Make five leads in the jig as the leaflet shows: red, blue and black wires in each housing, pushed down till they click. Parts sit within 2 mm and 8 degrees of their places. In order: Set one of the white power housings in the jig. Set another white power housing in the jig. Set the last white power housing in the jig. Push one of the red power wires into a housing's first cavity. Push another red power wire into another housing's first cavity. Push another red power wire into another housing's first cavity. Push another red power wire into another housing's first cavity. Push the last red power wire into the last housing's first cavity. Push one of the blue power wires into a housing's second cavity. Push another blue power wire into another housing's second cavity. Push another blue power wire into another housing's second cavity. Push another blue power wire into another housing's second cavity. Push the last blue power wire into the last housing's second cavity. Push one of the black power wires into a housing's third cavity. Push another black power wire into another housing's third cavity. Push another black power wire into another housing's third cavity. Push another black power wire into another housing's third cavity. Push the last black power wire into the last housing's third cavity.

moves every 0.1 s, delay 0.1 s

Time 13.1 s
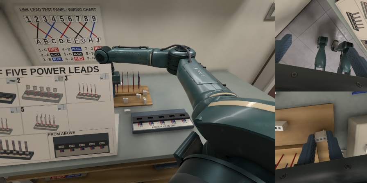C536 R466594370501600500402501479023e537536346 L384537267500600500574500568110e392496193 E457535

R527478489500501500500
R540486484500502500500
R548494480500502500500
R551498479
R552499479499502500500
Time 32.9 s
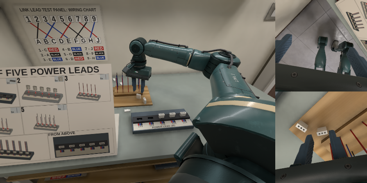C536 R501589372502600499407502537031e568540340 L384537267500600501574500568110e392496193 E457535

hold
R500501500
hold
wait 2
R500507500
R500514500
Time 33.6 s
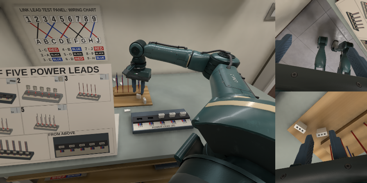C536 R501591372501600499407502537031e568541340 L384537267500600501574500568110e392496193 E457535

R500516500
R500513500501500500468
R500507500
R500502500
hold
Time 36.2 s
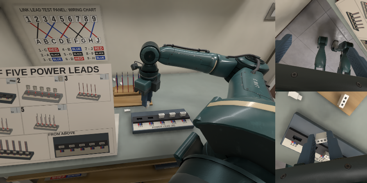C536 R510586343501600500572500570023e584541331 L384537267500600500574500568110e392496193 E457535

R506500483500534500500
R505501484499533500500
R504503486499528500500
R503505489499521500500
R502507494499513500500
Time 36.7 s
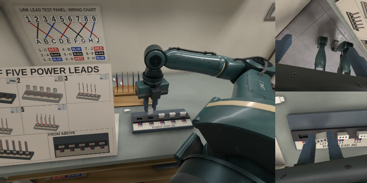C536 R513586335501600500598499519023e587541329 L384537267500600500574500568110e392496193 E457535

R501508497500506500500
R501505499
hold
hold
hold
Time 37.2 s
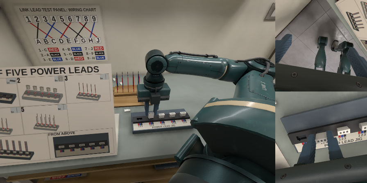C536 R514589333501600499599499510023e588542328 L384537267500600500574500568110e392496193 E457535

R500501501
R500502501
R500504501
R499506500
R499507500
R500510500
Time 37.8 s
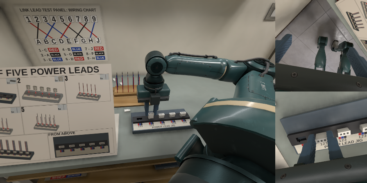C535 R513590334501600500599499510023e587542329 L384537267500600501574500568110e392496193 E457535

R500509500
hold
hold
R500501500499500500500
hold
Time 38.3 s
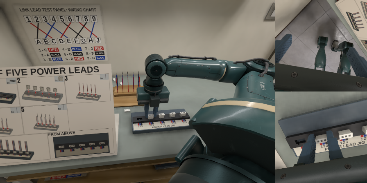C536 R513592334501600499599499510023e588542328 L384537267500600501574500568110e392496193 E457535

R500501500500500500510
R500501500500500500508
hold
hold
R500499500
R500493500
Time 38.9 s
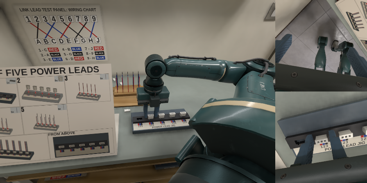C536 R513592334501600499599499510031e588542328 L384537267500600500574500568110e392496193 E457535

R500486501500498500500
R499484505500491500500
R498486511500482500500
R498491516500474500500
R497496519500469500500
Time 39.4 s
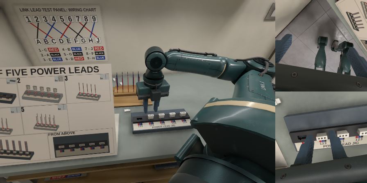C536 R513586337501600499596499529031e586542330 L384537267500600500574500568110e392496193 E457535

R497499520500466500500e495497503
R497500520501466500500e495497502
R497500520501466500500e495498503
R497499520500466500500e494499504
R497499520500466500500
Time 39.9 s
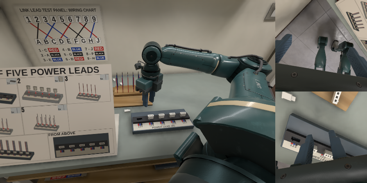C536 R511585348501600499560500580031e583540332 L384537267500600500574500568110e392496193 E457535

R498499520500466500500
R497499520501466500500
R497500519501467500500
R497501518500468500500
R498502517500471500500
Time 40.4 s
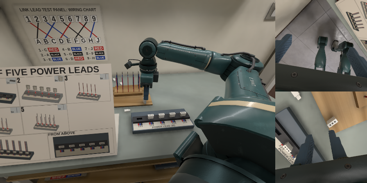C536 R510585358501600499502501600031e579540335 L384537267500600501574500568110e392496193 E457535

R498504513501478500500
R498507509501485500500
R499509505500492500500
R500509502500497500500
R500506500
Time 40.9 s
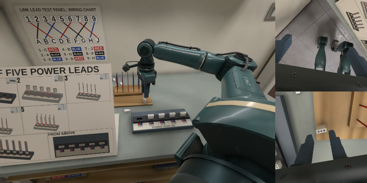C536 R509588364501600499471501596031e578541336 L384537267500600500574500568110e392496193 E457535

hold
hold
hold
R500507500
R500514500
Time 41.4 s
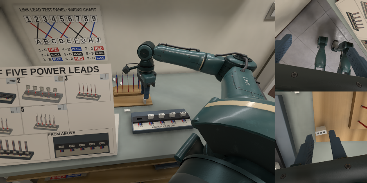C536 R509590364501600500471501596031e578542336 L384537267500600501574500568110e392496193 E457535

R500516500
R500513500500500500469
R500507500
hold
hold
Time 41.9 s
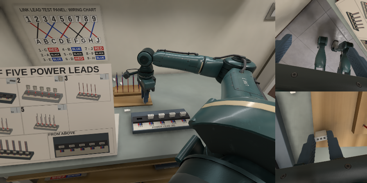C536 R509596364501600500471501596023e578543335 L384537267500600501574500568110e392496193 E457535

R500500500
R500494499500501500500
R499487497500504500500
R498484491500514500500e501494498
R497486484500524500500e502495499
R496491480500531500500e503497498
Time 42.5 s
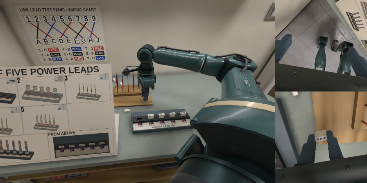C536 R509591361501600500486500599023e578541335 L384537267500600500574500568110e392496193 E457535

R495495478500535501500
R495497477499536501500
R495497477499536500500
R495497477499536500500
R495497477500536500500
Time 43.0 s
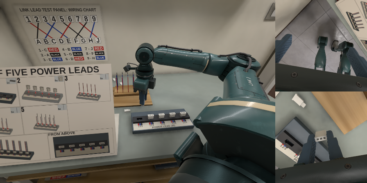C536 R506588349501600500549500587023e579541335 L384537267500600500574500568110e392496193 E457535

R496497477500536500500
R495497477500536500500
R495498478499535500500
R496498479499534500500e495497502
R496500482500529500500e497496502
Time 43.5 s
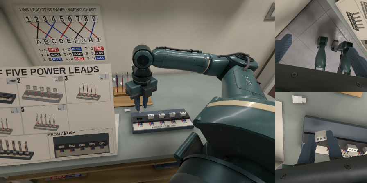C536 R503586337501600500592499539023e577540336 L384537267500600500574500568110e392496193 E457535

R497503486500522500500e497496501
R498506492499513500500e499500501
R499507497499506500500
R500506499500502500500
hold
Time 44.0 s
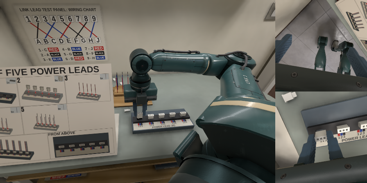C536 R502589331501600499599499511023e576540336 L384537267500600501574500568110e392496193 E457535

hold
hold
R500500501500501500500
R500501501
R500504500
R500506500
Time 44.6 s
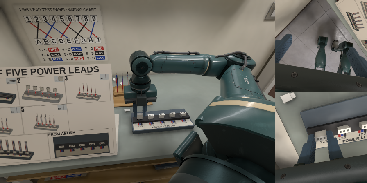C536 R502590331501600500600499510023e576540336 L384537267500600500574500568110e392496193 E457535

R500507500
R500508500
hold
hold
R500501500499500500510
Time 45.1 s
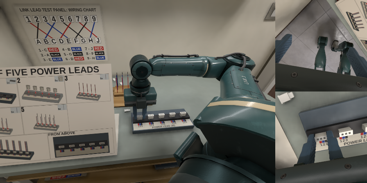C536 R502592331501600500600499510023e576541336 L384537267500600501574500568110e392496193 E457535

R500501500499500500508
R500501500500500500500
hold
R500499500
R500493501
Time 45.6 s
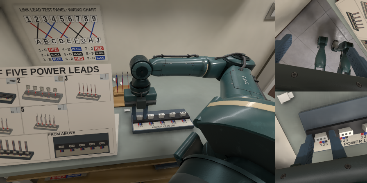C536 R502592331501600499600499510031e577541336 L384537267500600500574500568110e392496193 E457535

R500485503500498500500
R500479512500492500500
R501477523500484500481
R502479536500476500500
R502480545501470501500
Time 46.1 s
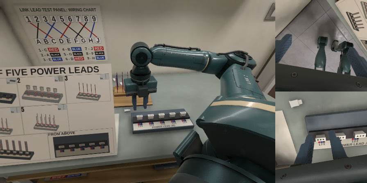C536 R503582341501600499595499532022e576539336 L384537267500600501574500568110e392496193 E457535

R501481548501467501500
R502482549501466500500
R502483549501467500500
R502483547501468500500e484492507
R502485543501470500500e485491506
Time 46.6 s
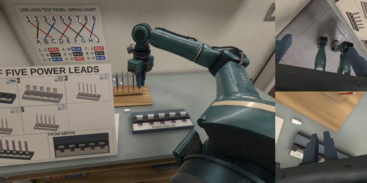C536 R504571370500600499555501584012e570537339 L384537267500600501574500568110e392496193 E457535

R501487538501474500500
R501492531501479500500
R500496523501484500500
R500502514501490500500
R500505507501495500500
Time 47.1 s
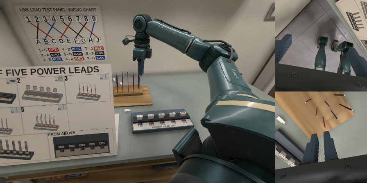C536 R504569382500600499527501596012e564534342 L384537267500600501574500568110e392496193 E457535

R500505503
hold
hold
hold
R501502500499500500500
R501506501498500500500
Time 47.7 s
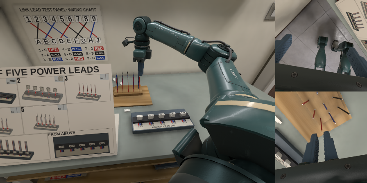C536 R504570383500600499526501597012e564535342 L384537267500600501574500568110e392496193 E457535

R500511501
R499515500
R500515500
R500512500
R500507500
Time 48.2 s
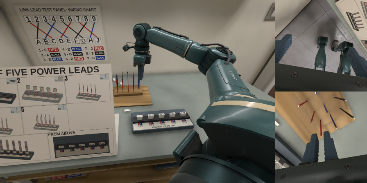C536 R504577383500600498526502596012e564537342 L384537267500600500574500568110e392496193 E457535

hold
hold
R500500500500500500488
hold
hold
hold
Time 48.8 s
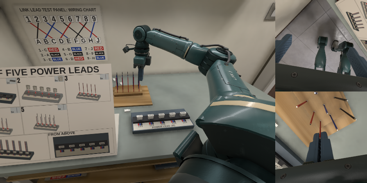C536 R504578383500600498526502596002e565537342 L384537267500600500574500568110e392496193 E457535

R500499500
R500492500
R500484500
R501477499
R505475495
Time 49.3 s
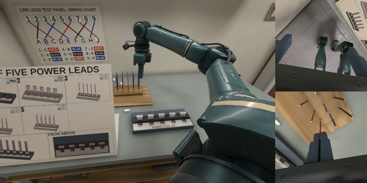C536 R505571383500600498526502596001e564536342 L384537267500600500574500568110e392496193 E457535

R515479484
R526486472
R532493466
R534497463500500499500
R535499461500500499500
